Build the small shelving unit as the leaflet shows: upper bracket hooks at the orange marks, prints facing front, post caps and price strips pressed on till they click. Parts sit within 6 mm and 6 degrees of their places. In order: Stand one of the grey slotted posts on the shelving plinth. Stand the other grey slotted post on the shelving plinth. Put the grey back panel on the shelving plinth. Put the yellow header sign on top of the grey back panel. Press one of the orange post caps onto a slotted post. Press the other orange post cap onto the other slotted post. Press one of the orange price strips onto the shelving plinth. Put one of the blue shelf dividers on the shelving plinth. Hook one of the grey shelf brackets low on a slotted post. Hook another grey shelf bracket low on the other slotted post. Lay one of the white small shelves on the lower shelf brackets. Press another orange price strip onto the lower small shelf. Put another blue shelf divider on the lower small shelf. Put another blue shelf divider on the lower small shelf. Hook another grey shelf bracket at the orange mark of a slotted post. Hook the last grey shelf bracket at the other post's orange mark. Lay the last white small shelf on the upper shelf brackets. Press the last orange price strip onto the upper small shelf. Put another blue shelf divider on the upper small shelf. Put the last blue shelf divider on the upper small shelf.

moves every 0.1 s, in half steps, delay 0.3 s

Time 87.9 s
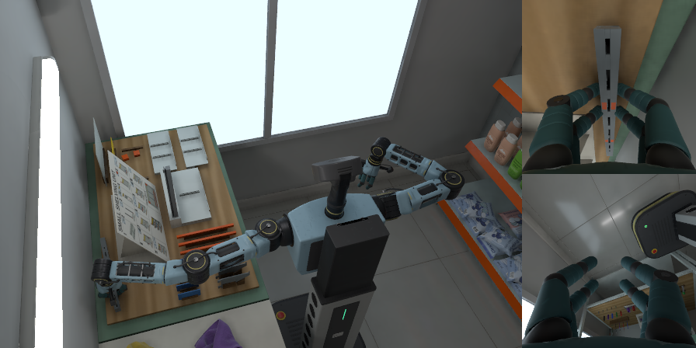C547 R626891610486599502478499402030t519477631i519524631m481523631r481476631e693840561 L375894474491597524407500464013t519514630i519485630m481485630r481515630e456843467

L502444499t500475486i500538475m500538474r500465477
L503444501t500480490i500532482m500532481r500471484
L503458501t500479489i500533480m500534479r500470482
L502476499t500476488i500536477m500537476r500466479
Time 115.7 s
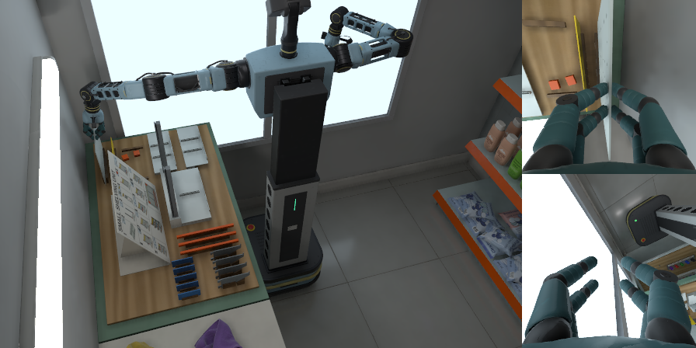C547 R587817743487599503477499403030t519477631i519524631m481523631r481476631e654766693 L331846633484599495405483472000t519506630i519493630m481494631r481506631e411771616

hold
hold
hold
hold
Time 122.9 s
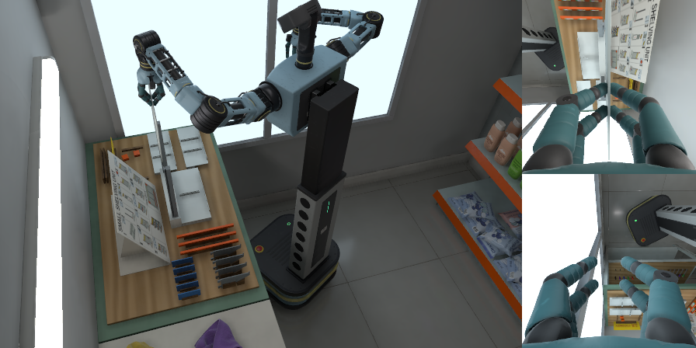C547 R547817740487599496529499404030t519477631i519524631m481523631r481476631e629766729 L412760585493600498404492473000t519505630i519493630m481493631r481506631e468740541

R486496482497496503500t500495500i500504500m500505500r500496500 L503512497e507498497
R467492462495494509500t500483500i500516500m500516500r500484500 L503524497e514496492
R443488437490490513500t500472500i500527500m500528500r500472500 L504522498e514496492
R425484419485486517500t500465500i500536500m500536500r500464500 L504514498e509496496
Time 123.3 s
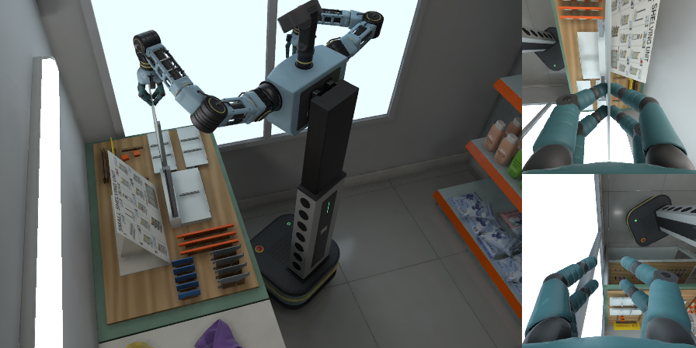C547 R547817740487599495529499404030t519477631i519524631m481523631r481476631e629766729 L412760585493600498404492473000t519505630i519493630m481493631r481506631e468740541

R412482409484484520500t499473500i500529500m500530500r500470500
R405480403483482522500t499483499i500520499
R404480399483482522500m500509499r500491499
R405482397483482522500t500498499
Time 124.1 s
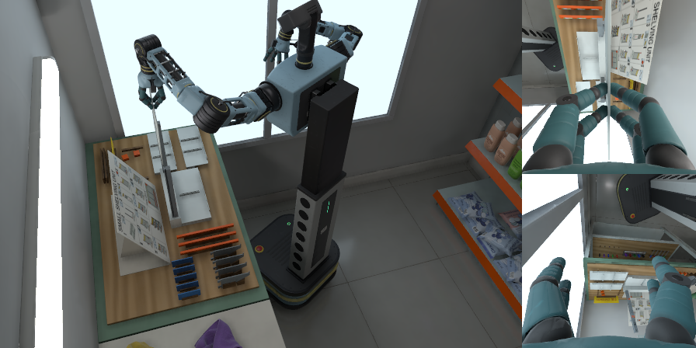C547 R523812715472594479543493410111t518434631i519566631m481566631r481434631e608789738 L412764585493600498404492473000t519505630i519493630m481493631r481506631e470739540

R404480399482482525500
R404480399482482525500
R406482399482482525500
R406482399481482523500 Lt500475484i500538467r500461467
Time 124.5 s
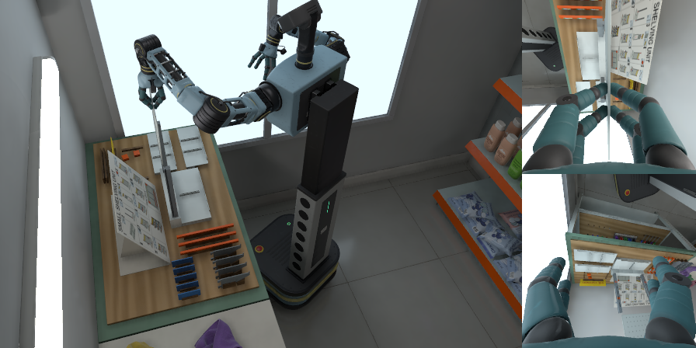C547 R506809698465587467553490416111t518434631i519566631m481566631r481434631e589798739 L412764585493600498404492473000t519505630i519493630m481493631r481506631e470739540

R406482399481482523500
R405482401482484525500
R405480401482484525500
R405480401482484525500
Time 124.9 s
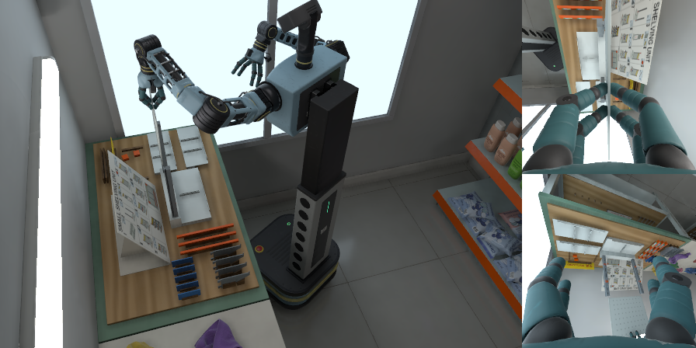C547 R490806681459579455563489423111t518434631i519566631m481566631r481434631e571803735 L412764585493600498404492472000t519505630i519493630m481493631r481506631e470739540

R405482401482484525500
R405482401484484524500
R405482401484484524500
R403482402481484523500
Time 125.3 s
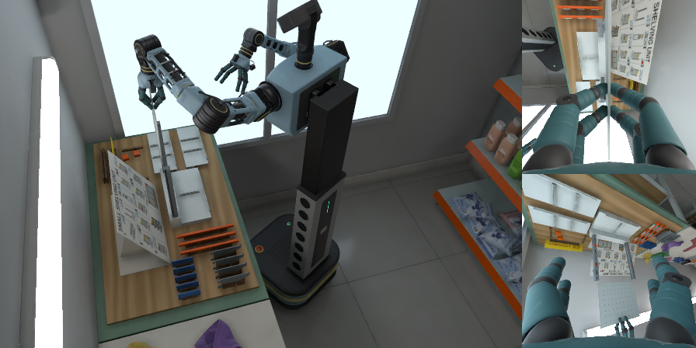C547 R474803664455569443572490431111t518434631i519566631m481566631r481434631e556805728 L412764585493600498404492472000t519505630i519493630m481493631r481506631e470739540

R403484402481484523500
R403484404482484525500
R406484405484486524500
R410484410483486522500
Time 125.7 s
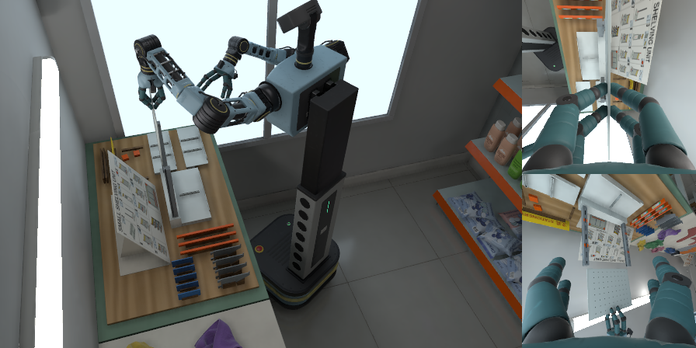C547 R457799647454557432580493440111t518434631i519566631m481566631r481434631e542805717 L412764585493600498404492472000t519505630i519493630m481493631r481506631e470739540

R425488425486490519500e450470428
R444490443489492515500e463468448
R467494468e478476472 L504496500
Re488486488
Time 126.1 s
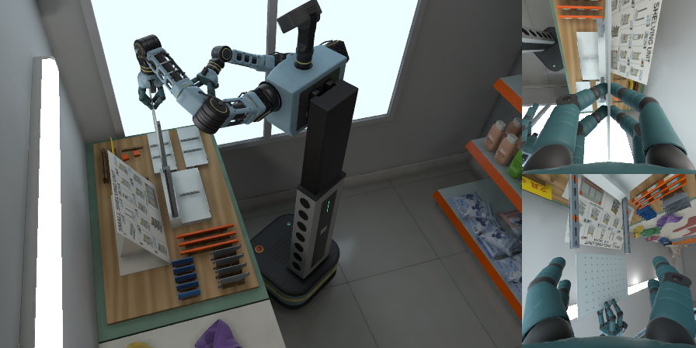C547 R441796631456545422586497449111t518434631i519566631m481566631r481434631e530802702 L412764585493600498404492472000t519505630i519493630m481493631r481506631e470739540

hold
hold
hold
hold
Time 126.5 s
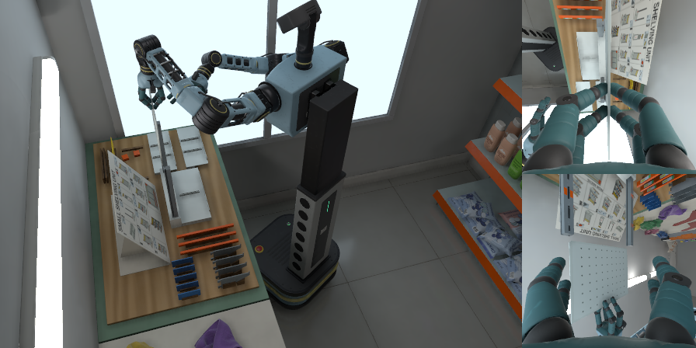C547 R434795623457538418588500453111t518434631i519566631m481566631r481434631e526798696 L412764585493600498404492473000t519505630i519493630m481493631r481506631e470739540

L504502498502500499500e500498500
L503506501e504494500
L503508503503500497500e505490502
L503508503e506488504
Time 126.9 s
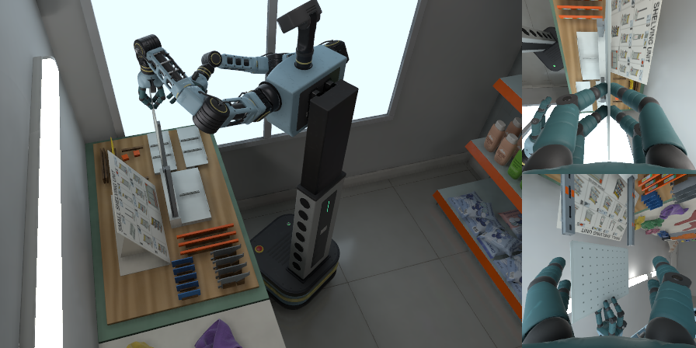C547 R434795623456538419588501453111t518434631i519566631m481566631r481434631e526798696 L412764585493600498404492473000t519505630i519493630m481493631r481506631e470739540

L504506500e503490503
hold
hold
hold
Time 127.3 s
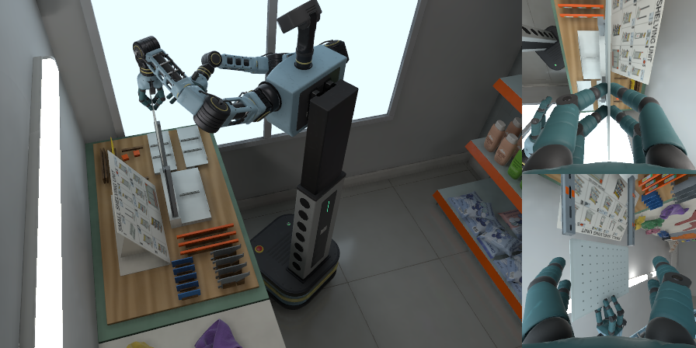C547 R434795623456538419588501453111t518434631i519566631m481566631r481434631e526798696 L412766585494600499404494472000t519505630i519493630m481493631r481506631e471738540

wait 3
L505496502
hold
hold
L506498500t500476485i500538466r500461466
hold
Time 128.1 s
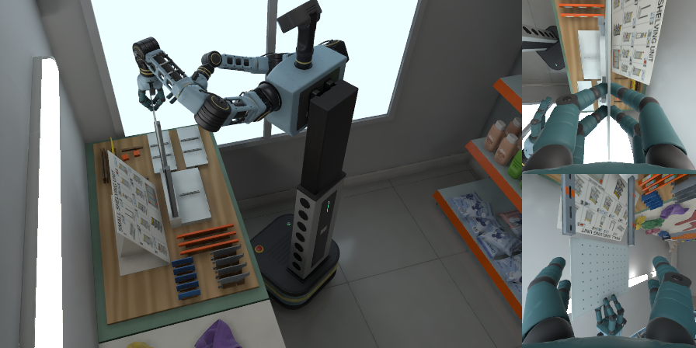C547 R434795623456538419588501453111t518434631i519566631m481566631r481434631e526798696 L412766585494600499404494472000t519505630i519493630m481493631r481506631e471737540

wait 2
L504498500499498498500
L506498500e506490504
L506498500500498500500e508488503
hold
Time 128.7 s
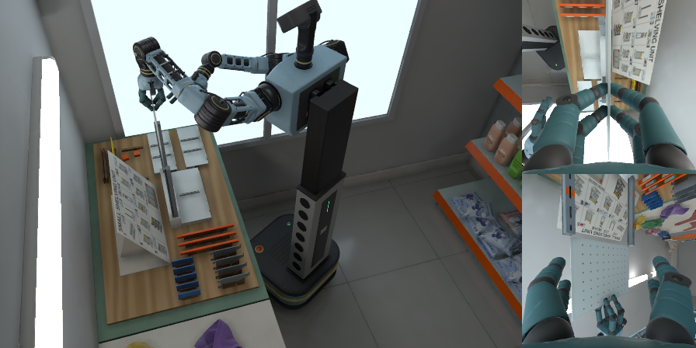C547 R434795623456538419588501453111t518434631i519566631m481566631r481434631e526798696 L412766585494600499404494472000t519505630i519493630m481493631r481506631e471737540

R504498500
hold
L504498500
hold
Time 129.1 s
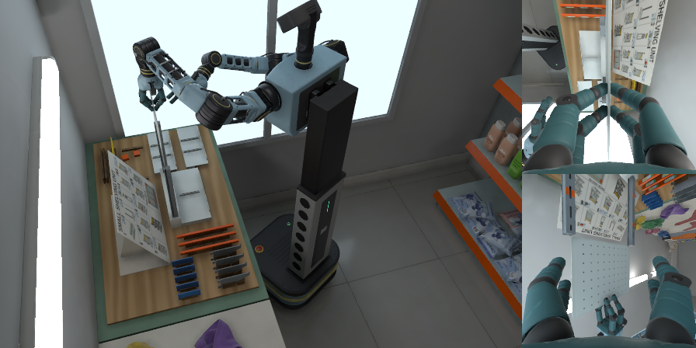C547 R434795623456538419588501453111t518434631i519566631m481566631r481434631e526798696 L413766585495600499404495471000t519505630i519493630m481493631r481506631e473735540

hold
L504498500e502492506
L503498501e505488507
hold
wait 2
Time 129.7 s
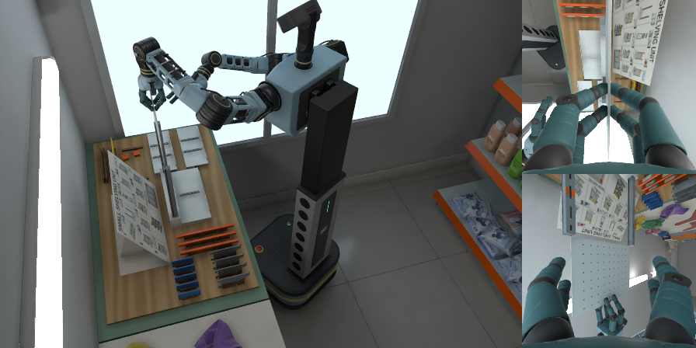C547 R434795623456538419588501453111t518434631i519566631m481566631r481434631e526798696 L413766585495600499404495471000t519505630i519493630m481493631r481506631e473735540

hold
L504502500
L506506500
L506506500
hold
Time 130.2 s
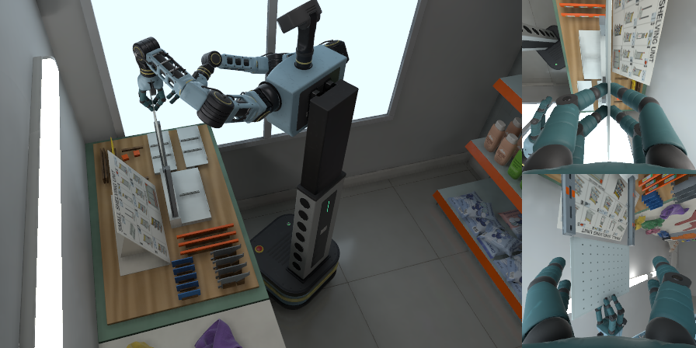C547 R434795623456538419588501453111t518434631i519566631m481566631r481434631e526798696 L412766585495600499404495471000t519505630i519493630m481493631r481506631e473734541

L504500500
hold
hold
hold
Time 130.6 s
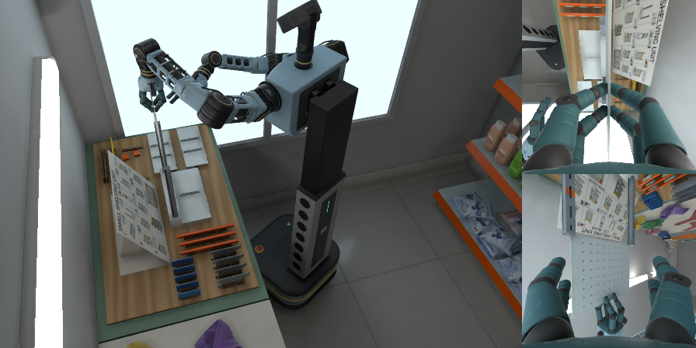C547 R434795623456538419588501453111t518434631i519566631m481566631r481434631e526798696 L413768585495600499404495471000t519505630i519493630m481493631r481506631e474734541

L504520500
L504544500
L504570500
L502584499e500522485
L504590498e501520487
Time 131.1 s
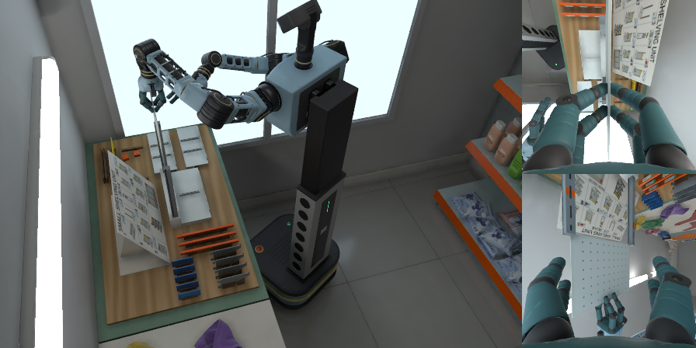C547 R434795623456538419588501453111t518434631i519566631m481566631r481434631e526798696 L412768585495600499404495471000t519505630i519493630m481493631r481506631e474735540

L504592500e502516490
L504592500e499516492
L504594500e496514495
L504594500
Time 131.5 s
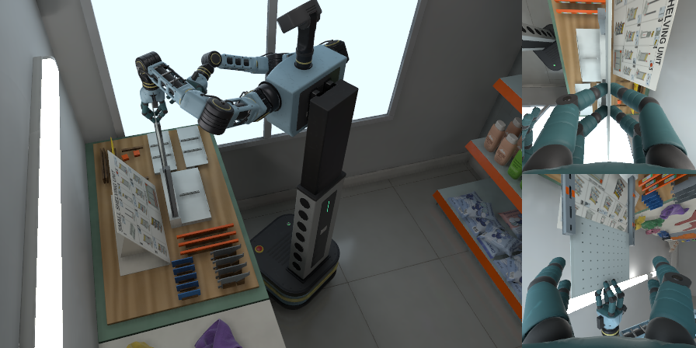C547 R433795623456538419588501453111t518434631i519566631m481566631r481434631e526798696 L412782585495600499404495471000t519505630i519493630m481493631r481506631e474738538

L504594500500500500500
L504594500
L504594500
L504594500
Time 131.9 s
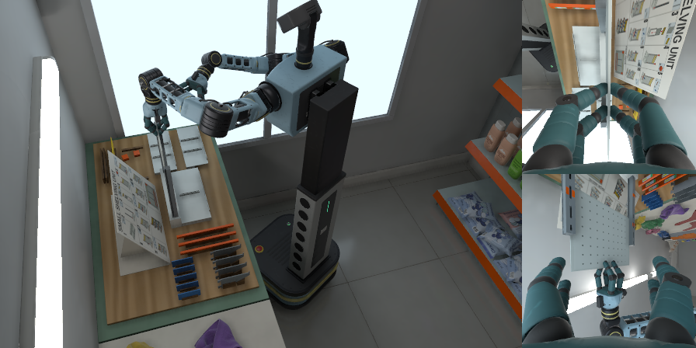C547 R434795623456538419588501453111t518434631i519566631m481566631r481434631e526798696 L412798585495600499404495471000t519505630i519493630m481493631r481506631e474741536

L504592500
L504592500
L504590500
L504582500
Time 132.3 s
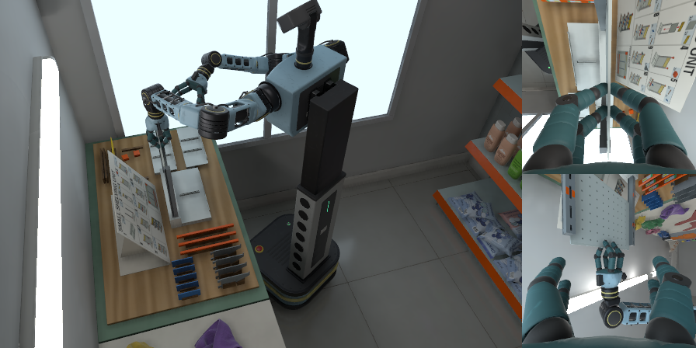C547 R434795623456538419588501453111t518434631i519566631m481566631r481434631e526798696 L412814585496600499404495471000t519505630i519493630m481493631r481505631e472743536

L504568500
L504552500500500500500
L504538500
L506524500
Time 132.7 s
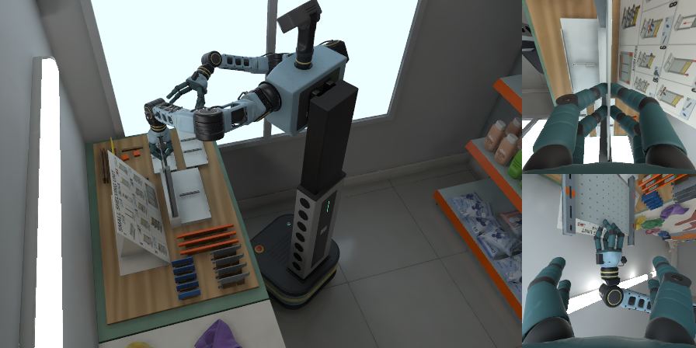C547 R434795623456538419588501452111t518434631i519566631m481566631r481434631e526798696 L412829586496600499404495471000t519505630i519493630m481493631r481506631e468747537

hold
hold
hold
L502502499
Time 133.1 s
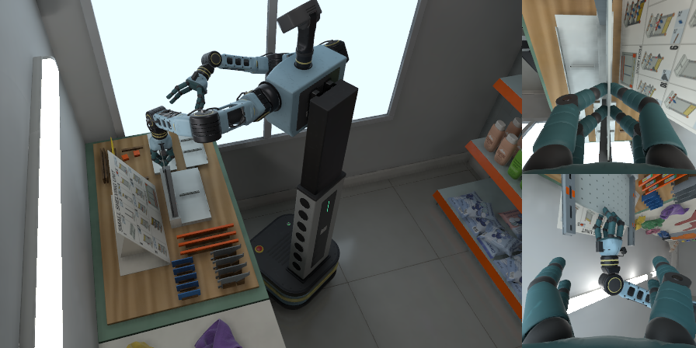C547 R434795623456538419588501452111t518434631i519566631m481566631r481434631e526798696 L412837586496600499404496471000t519505630i519493630m481493631r481505631e465749538

hold
L502504499t500487494i500523486m500523487r500477486
Lt500501500i500501500m500501500r500501500
Lt500502500i500498500m500498500r500502500
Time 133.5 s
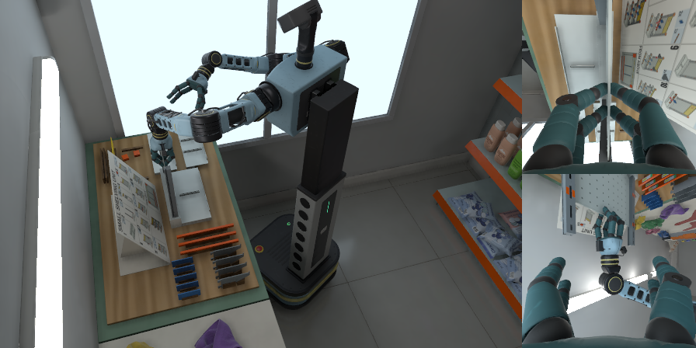C547 R434795623456538419588501453111t518434631i519566631m481566631r481434631e526798696 L412837586495600499404495471000t519505630i519494630m481493631r481505631e465749538

Lt500504500i500496500m500496500r500504500
Lt500510500i500490500m500490500r500510500
Lt500511500i500488500m500489499r500512499
Lt500508500i500493500m500492500r500508500
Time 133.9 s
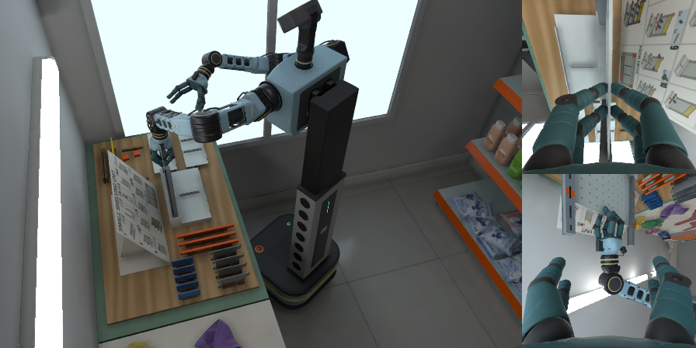C547 R434795623456538419588501452111t518434631i519566631m481566631r481434631e526798696 L412837585495600499404495471001t519508631i519491631m481491631r481508631e465749538

Lt500503500m500497500
hold
hold
L504490500
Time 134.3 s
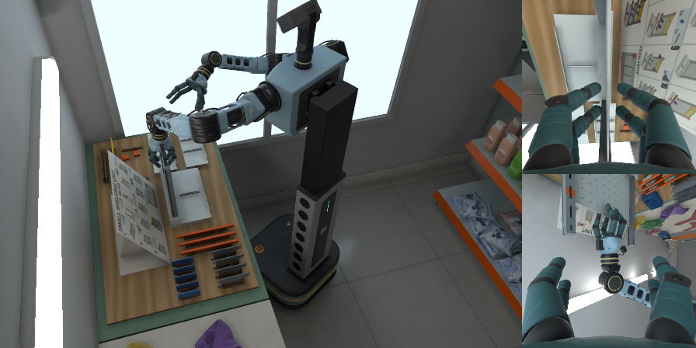C547 R433795623456538419588501453111t518434631i519566631m481566631r481434631e526798696 L412838585496600499404496471021t519518631i519482631m481482631r481518631e465749538

L504474500
L504454500
L504438500
L506434500
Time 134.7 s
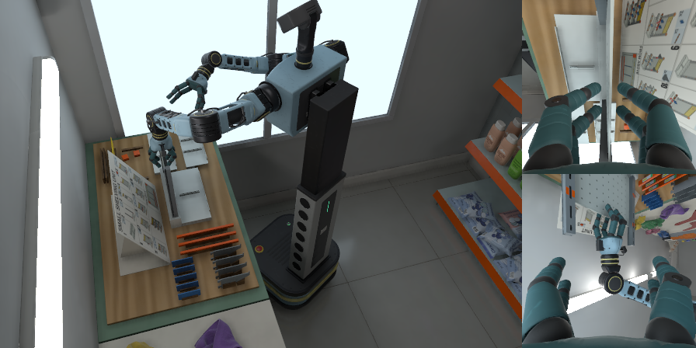C547 R434795623456538419588501453111t518434631i519566631m481566631r481434631e526798696 L412837585496600499404496471021t519519631i519482631m481482631r481519631e465749538

L507442501
L504458500
L504476500
hold
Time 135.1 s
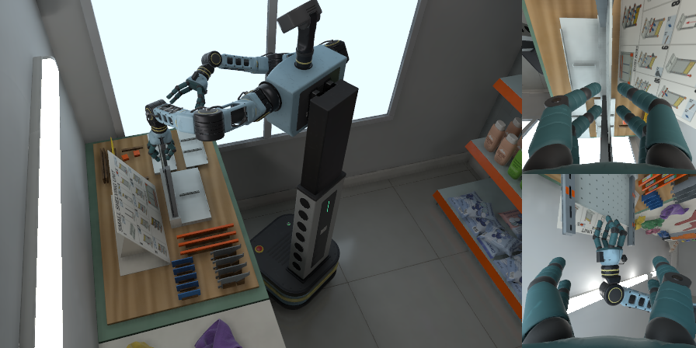C547 R434795623456538419588501453111t518434631i519566631m481566631r481434631e526798696 L413828585495600499404495471021t519519631i519482631m481482631r481519631e468746537

hold
hold
R521494515t500506500i500494500m500494500r500506500 L513488505502508499500
R543490530t500513500i500488500m500488500r500512500 L522478512504518498500
